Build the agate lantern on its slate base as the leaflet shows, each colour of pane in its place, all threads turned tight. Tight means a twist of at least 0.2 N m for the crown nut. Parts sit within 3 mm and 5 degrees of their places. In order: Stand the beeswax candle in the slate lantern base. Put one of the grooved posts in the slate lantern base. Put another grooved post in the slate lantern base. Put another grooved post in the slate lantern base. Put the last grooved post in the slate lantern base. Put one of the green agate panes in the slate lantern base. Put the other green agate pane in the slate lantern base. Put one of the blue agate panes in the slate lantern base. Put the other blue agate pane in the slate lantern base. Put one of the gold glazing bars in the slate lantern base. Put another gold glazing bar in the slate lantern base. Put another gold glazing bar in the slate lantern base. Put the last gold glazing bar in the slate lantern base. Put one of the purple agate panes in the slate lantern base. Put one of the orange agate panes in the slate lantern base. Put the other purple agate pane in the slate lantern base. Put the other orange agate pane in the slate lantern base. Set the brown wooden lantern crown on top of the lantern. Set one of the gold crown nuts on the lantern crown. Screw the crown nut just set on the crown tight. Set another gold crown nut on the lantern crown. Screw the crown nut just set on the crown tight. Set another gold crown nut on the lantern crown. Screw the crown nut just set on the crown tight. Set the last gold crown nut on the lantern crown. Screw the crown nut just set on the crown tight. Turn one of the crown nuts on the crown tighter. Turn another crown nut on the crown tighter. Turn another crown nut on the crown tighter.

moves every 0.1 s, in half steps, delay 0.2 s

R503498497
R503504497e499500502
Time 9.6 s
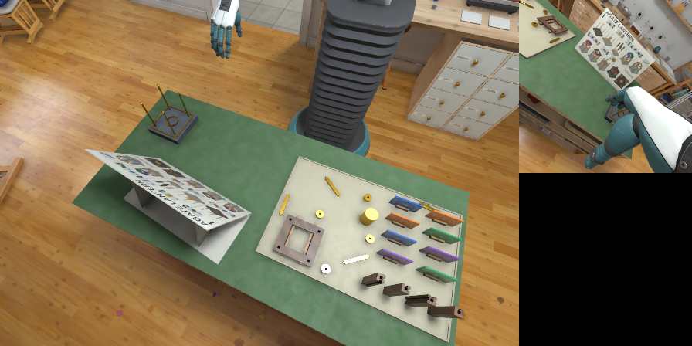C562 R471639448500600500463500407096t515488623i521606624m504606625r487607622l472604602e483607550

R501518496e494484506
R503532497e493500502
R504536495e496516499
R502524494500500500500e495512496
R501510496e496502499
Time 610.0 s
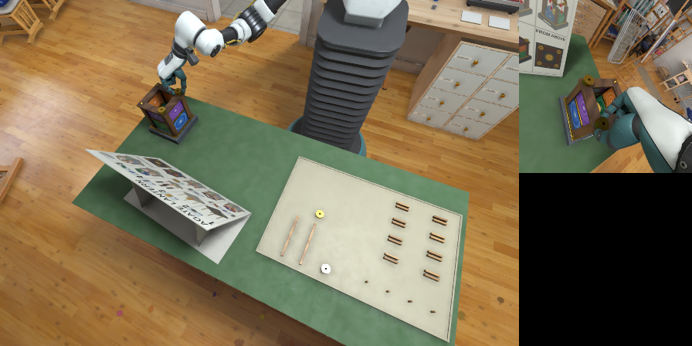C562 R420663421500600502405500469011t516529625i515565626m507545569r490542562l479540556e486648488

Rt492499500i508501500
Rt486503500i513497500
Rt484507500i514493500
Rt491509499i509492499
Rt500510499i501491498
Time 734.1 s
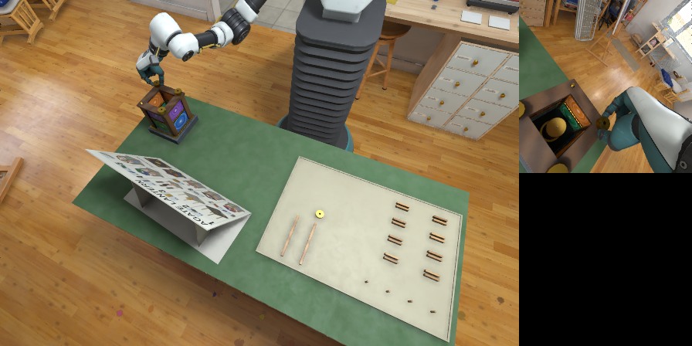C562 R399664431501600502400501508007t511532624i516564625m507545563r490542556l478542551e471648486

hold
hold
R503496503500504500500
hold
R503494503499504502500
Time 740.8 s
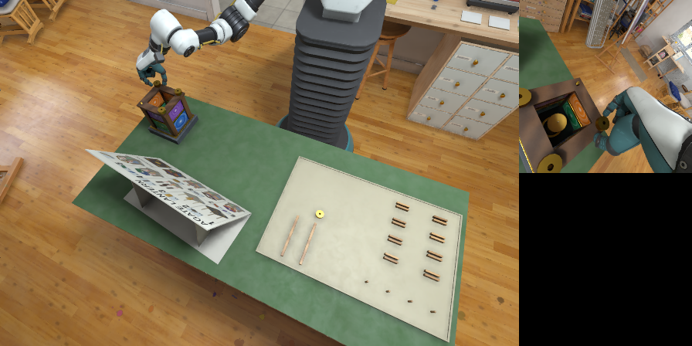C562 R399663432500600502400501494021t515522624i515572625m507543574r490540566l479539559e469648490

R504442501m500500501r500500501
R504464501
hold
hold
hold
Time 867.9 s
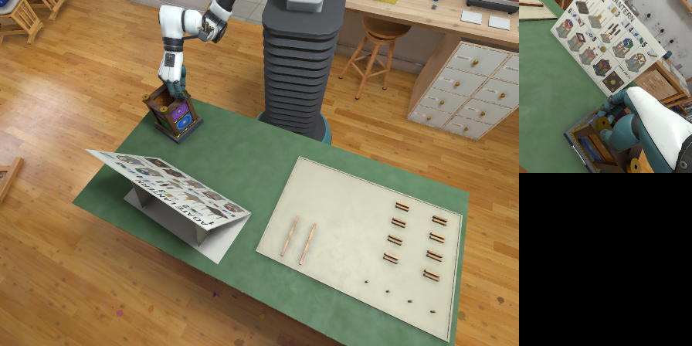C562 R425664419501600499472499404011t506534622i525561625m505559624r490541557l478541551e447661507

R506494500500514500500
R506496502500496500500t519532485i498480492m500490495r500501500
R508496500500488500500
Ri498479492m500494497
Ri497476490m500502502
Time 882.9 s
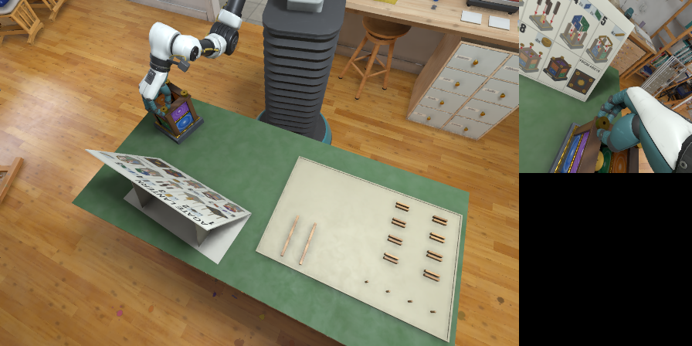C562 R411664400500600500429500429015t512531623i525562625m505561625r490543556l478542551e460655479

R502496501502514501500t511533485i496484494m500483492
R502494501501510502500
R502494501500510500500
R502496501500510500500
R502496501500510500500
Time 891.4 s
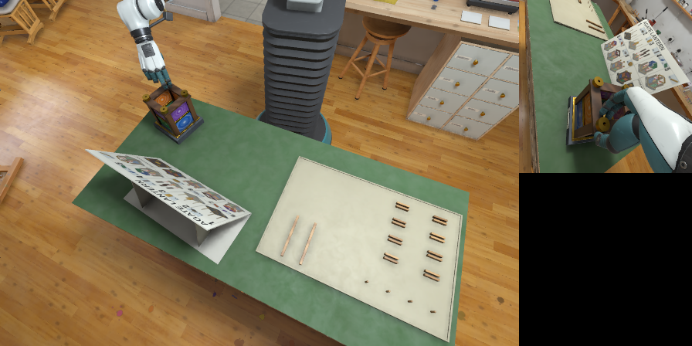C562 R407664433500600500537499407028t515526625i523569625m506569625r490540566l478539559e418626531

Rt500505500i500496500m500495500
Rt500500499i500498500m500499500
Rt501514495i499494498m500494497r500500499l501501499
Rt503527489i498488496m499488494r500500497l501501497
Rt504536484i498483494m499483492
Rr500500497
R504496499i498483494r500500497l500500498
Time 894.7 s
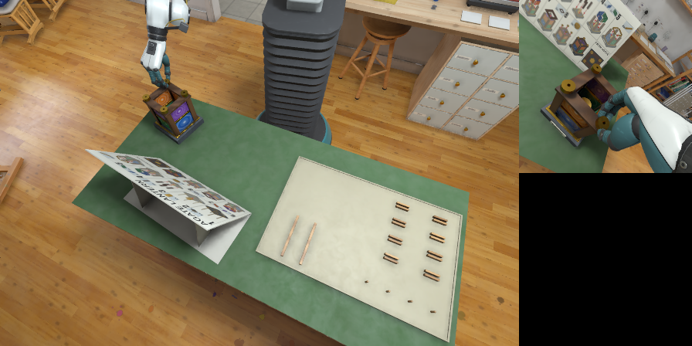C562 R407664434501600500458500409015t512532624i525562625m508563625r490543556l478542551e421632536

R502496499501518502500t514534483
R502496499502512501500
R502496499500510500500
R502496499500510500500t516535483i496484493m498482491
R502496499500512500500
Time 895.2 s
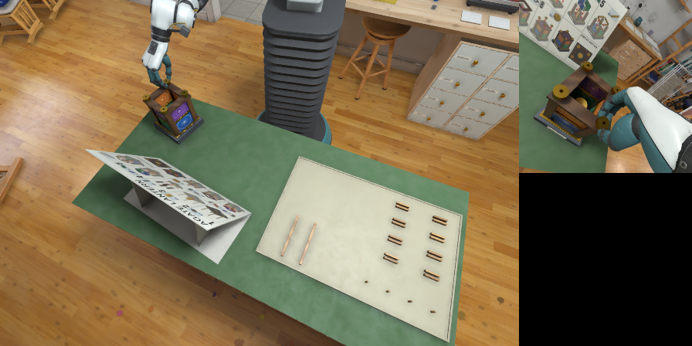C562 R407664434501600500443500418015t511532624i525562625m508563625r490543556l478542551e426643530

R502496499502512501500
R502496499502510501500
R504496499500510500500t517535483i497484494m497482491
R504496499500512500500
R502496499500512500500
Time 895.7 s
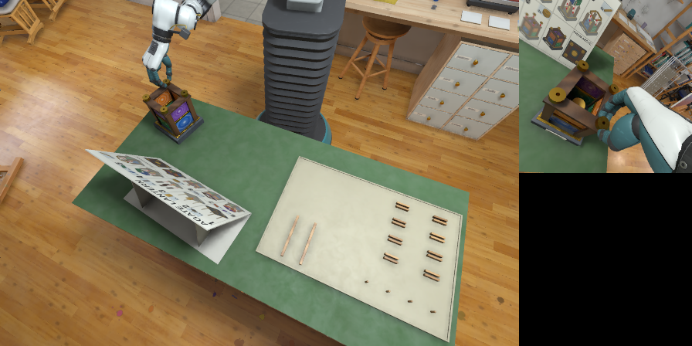C562 R407664434501600500436500423016t511532624i524563624m508563625r490543556l478542551e430647527

R502496499500498500500
Rt517535482i497482493m500487494
hold
Ri497480492m500490495
hold
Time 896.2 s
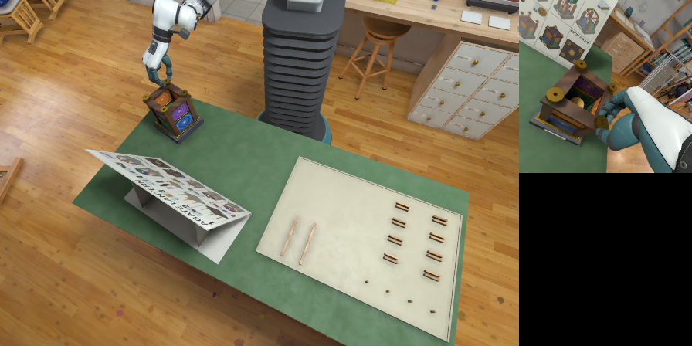C562 R406664434500600499435500424014t515532624i524565625m506558623r490543556l478542551e430648527

R503496497500500500500
hold
Rt513534483
hold
Rt512531486i497481493m499492496
Rt506515495i498491497m500496498
Rt500499500i500501500m500501500
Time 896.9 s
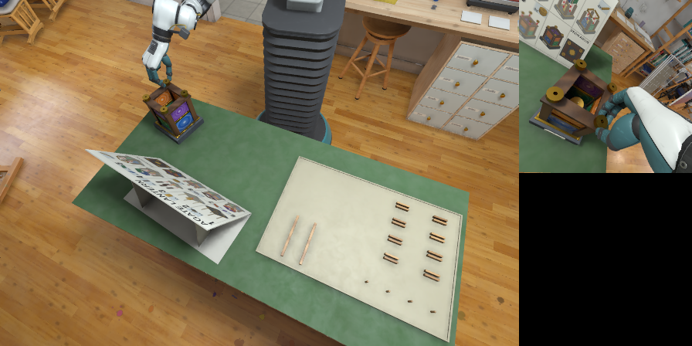C562 R406664434500600500436500424014t516533624i524565625m506558623r490543556l478542551e429647528

Rt500497500i500503500m501503500
Rt501496500i500505500m500505500
R505498497t501490500i500510500m501512501r500499502l500499501
Rt501490500i499506500m500514502r500500504l501498505
Ri499502500m501512502r500499504l500499504
Rt500498500m500504501r500497504l500499503
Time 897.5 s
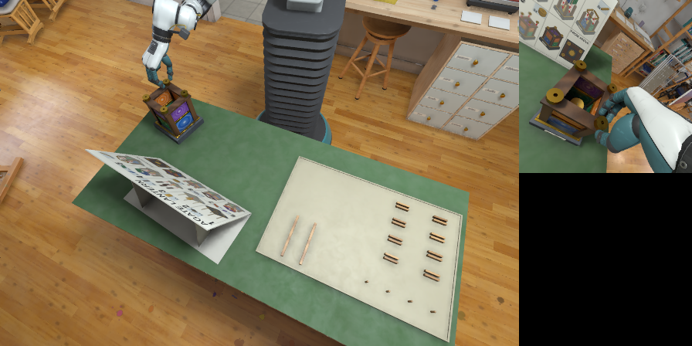C562 R406664434500600499435500424026t515527624i525571625m506564623r490543556l478541551e430647527

Rt500501500m500499500r500497504l501498503
Rr500499504l501498503
Rr500501504
Rr500500502l500500502
Rt500497500i500503500m500503500r500500502
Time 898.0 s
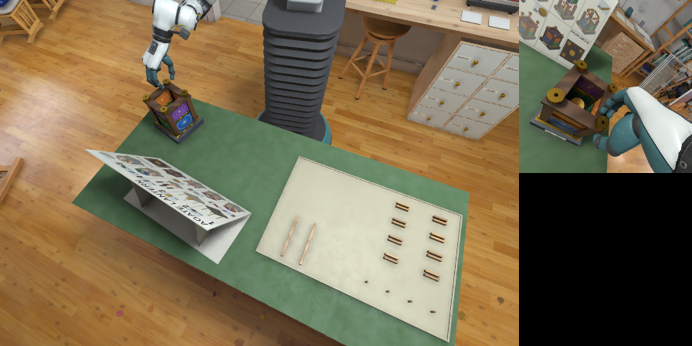C562 R406664434500600499435500424037t515520624i524573625m506573625r490540563l479538557e430647527

Rt499487500i500513500m500513500l500501501
Rl500501501
Rt500491500
hold
hold
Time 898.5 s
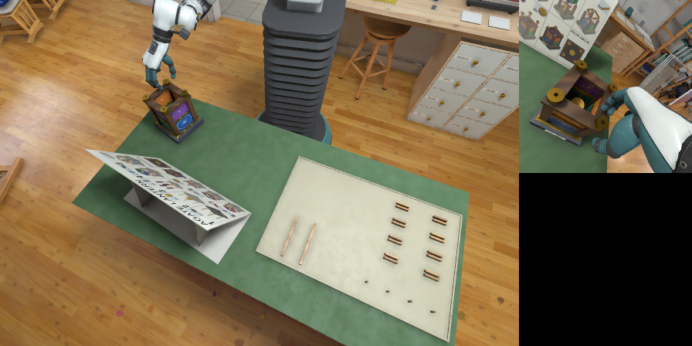C562 R406664434500600500435500424056t515511624i524583625m506583625r490540566l479539559e430647527

hold
R504474499
R505442497
R505412497
R505396497500502500500
R504400499
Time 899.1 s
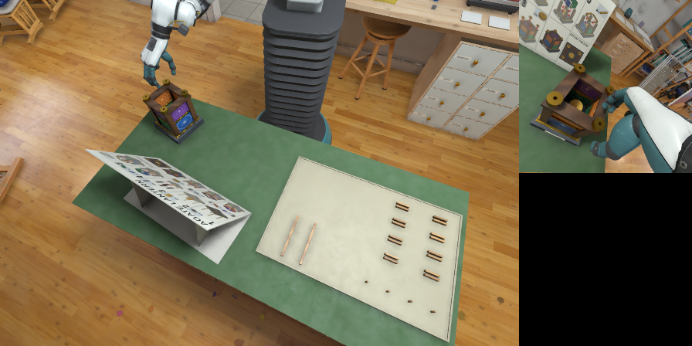C562 R407659434500600499435500424062t515508624i524585625m506585625r490540566l479539560e428645526

R502416499500500500500
R502446501
hold
hold
R502496499
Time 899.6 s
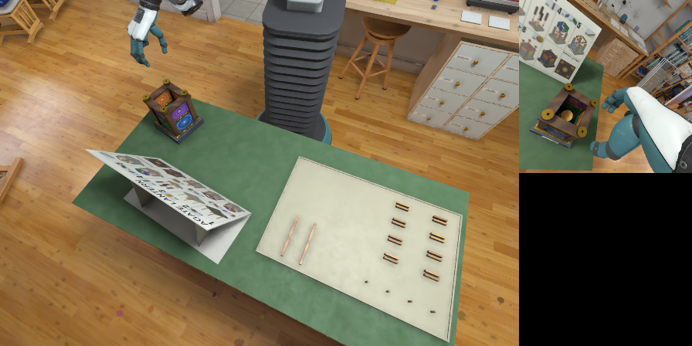C562 R407637434500600499435500424062t515508624i524585625m506586625r490540566l479539560e423637517

hold
hold
hold
hold
hold
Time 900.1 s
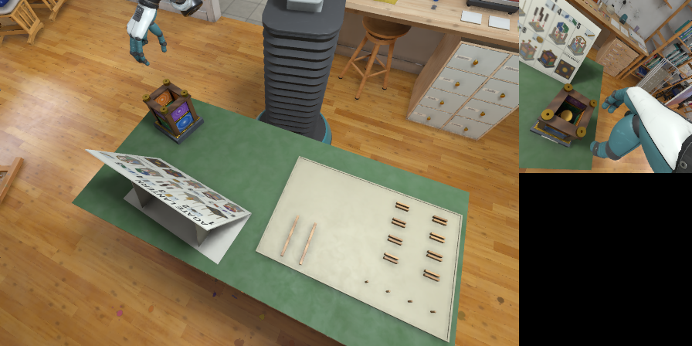C562 R407636434500600499435500424062t515508624i524585625m506586625r490540566l479539560e423637517

hold
hold
hold
hold
hold
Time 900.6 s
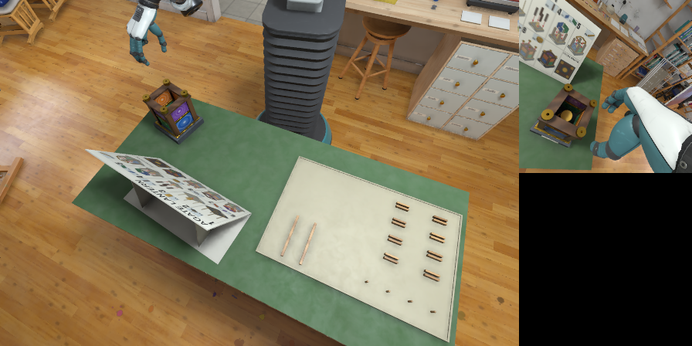C562 R407636434500600499435500424062t515508624i524585625m506586625r490540566l479539560e423637517

hold
hold
hold
hold
hold
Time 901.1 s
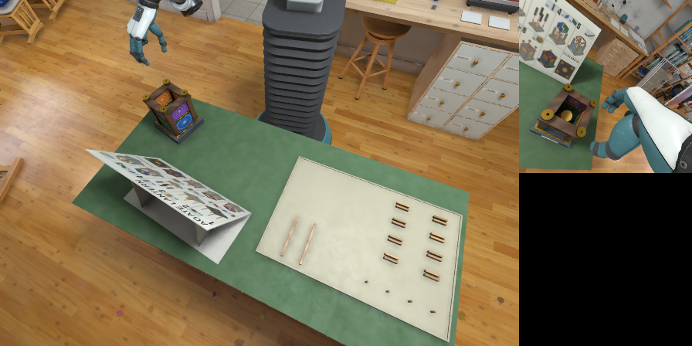C562 R407636434500600499435500424062t515508624i524585625m506586625r490540566l479539560e423637517

done
